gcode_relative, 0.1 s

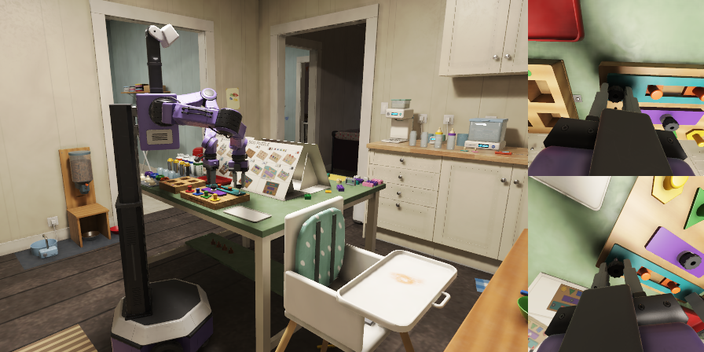R 407 -135 85, 0 0 -100, -90 43 0, 29. L 305 77 65, 0 0 -100, 30 -95 0, 29. Base. Camera 2 -1711 504, 31 92 -22, 95 -32 0

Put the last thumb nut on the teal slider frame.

T1 G91 G1 X0.1 Y0.1 Z-1.1 A0.0 B0.0 C0.0 S20.7
T2 G91 G1 X0.0 Y0.0 Z0.0 A0.0 B0.0 C0.0 S20.9
